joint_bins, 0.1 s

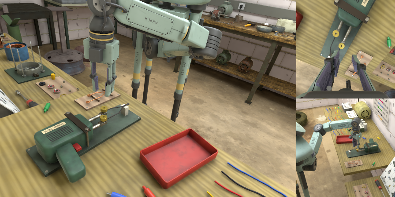R joints -46 109 71 96 68 106 120, 699 -46 1022, 0 0 -100, 7 -100 0, 34. Torso joints 609. Camera 1180 226 1336, -82 -21 -53, -31 95 11

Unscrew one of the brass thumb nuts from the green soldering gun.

128 125 130 126 132 127 141 73 128
